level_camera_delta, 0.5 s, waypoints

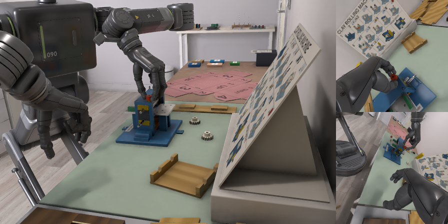R -227 279 598, 0 100 0, 52 0 86, 65, tips 15 7 124, 24 87 125, 6 86 125, -10 40 66, -21 39 59. L -66 266 871, 0 100 0, -86 0 51, 18, tips 15 -31 124, 24 -63 126, 6 -63 126, -10 -40 66, -21 -39 60. Base. Camera 402, -2 34 94, 100 5 0

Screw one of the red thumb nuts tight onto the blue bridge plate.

R500500500500500500499t500500500i500501500r500500500l500500500 L500500500500519500482t502477493i499512497m500512496r500500497l501500497 B500500500
